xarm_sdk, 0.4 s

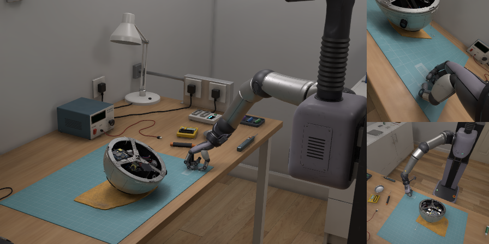R 566 -293 751, -11 32 -94, 94 33 0, 5, tips 15 27 90, 15 52 91, 5 36 62, -8 34 55. Camera -300 1353 1643, 46 -82 -36, -87 -50 2
arm.set_servo_cartesian([566.3, -293.5, 751.1, 179.9, -20.1, 109.2])
arm.set_gripper_position(49)
arm.move_thumb(14.5, 26.8, 90.1)
arm.move_index(14.9, 51.8, 91.5)
arm.move_middle(5.4, 36.4, 62.1)
arm.move_ring(-8.3, 33.7, 55.2)

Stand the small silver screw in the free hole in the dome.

arm.set_servo_cartesian([572.3, -296.3, 751.0, 179.9, -20.1, 109.1])
arm.move_thumb(14.8, 26.8, 89.9)
arm.move_index(14.9, 51.9, 91.4)
arm.move_middle(5.3, 36.4, 61.4)
arm.move_ring(-8.4, 33.7, 55.3)
